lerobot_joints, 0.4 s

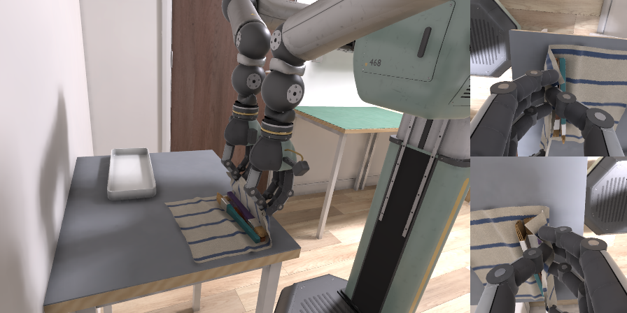R joints 98 21 -111 106 -70 2 -7, 473 -77 80, -1 0 -100, -100 0 1, 0, tips 0 -5 145, 23 -2 144, 0 11 149, -23 -1 144. L joints 102 18 -116 106 -66 4 -4, 474 67 80, 0 0 -100, 100 1 0, 0, tips 0 6 143, 23 2 144, 0 -10 148, -23 -1 145. Torso joints 716. Base. Camera 754 513 380, -38 -85 -36, -92 38 9
{"right_j1.pos": 98.1, "right_j2.pos": 21.5, "right_j3.pos": -111.4, "right_j4.pos": 106.0, "right_j5.pos": -70.1, "right_j6.pos": 2.4, "right_j7.pos": -6.8, "right_grip.pos": 0, "right_thumb_x.pos": 0.0, "right_thumb_y.pos": -4.6, "right_thumb_z.pos": 144.5, "right_index_x.pos": 23.0, "right_index_y.pos": -1.8, "right_index_z.pos": 143.9, "right_middle_x.pos": 0.0, "right_middle_y.pos": 11.2, "right_middle_z.pos": 149.0, "right_ring_x.pos": -23.0, "right_ring_y.pos": -1.3, "right_ring_z.pos": 144.1, "left_j1.pos": 101.5, "left_j2.pos": 18.3, "left_j3.pos": -115.9, "left_j4.pos": 105.8, "left_j5.pos": -65.9, "left_j6.pos": 4.4, "left_j7.pos": -3.5, "left_grip.pos": 0, "left_thumb_x.pos": 0.0, "left_thumb_y.pos": 5.7, "left_thumb_z.pos": 143.2, "left_index_x.pos": 23.0, "left_index_y.pos": 1.8, "left_index_z.pos": 143.8, "left_middle_x.pos": 0.0, "left_middle_y.pos": -10.5, "left_middle_z.pos": 147.6, "left_ring_x.pos": -23.0, "left_ring_y.pos": -1.3, "left_ring_z.pos": 144.7, "t1.pos": 715.7, "forward.pos": 0.0, "left.pos": 0.0, "turn_left.pos": 0.0}

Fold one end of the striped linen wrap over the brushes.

{"right_j1.pos": 97.9, "right_j2.pos": 20.7, "right_j3.pos": -111.6, "right_j4.pos": 102.5, "right_j5.pos": -69.9, "right_j6.pos": 3.4, "right_j7.pos": -9.3, "right_grip.pos": 0, "right_thumb_x.pos": 0.0, "right_thumb_y.pos": 7.0, "right_thumb_z.pos": 138.4, "right_index_x.pos": 23.0, "right_index_y.pos": -1.8, "right_index_z.pos": 143.6, "right_middle_x.pos": 0.0, "right_middle_y.pos": -3.0, "right_middle_z.pos": 143.8, "right_ring_x.pos": -23.0, "right_ring_y.pos": -2.6, "right_ring_z.pos": 143.5, "left_j1.pos": 101.1, "left_j2.pos": 17.7, "left_j3.pos": -116.3, "left_j4.pos": 102.4, "left_j5.pos": -65.7, "left_j6.pos": 5.2, "left_j7.pos": -6.1, "left_grip.pos": 0, "left_thumb_x.pos": 0.0, "left_thumb_y.pos": -3.3, "left_thumb_z.pos": 139.2, "left_index_x.pos": 23.0, "left_index_y.pos": 2.0, "left_index_z.pos": 143.8, "left_middle_x.pos": 0.0, "left_middle_y.pos": 0.5, "left_middle_z.pos": 143.6, "left_ring_x.pos": -23.0, "left_ring_y.pos": -0.2, "left_ring_z.pos": 144.3, "t1.pos": 715.7, "forward.pos": 0.0, "left.pos": -0.1, "turn_left.pos": 0.0}
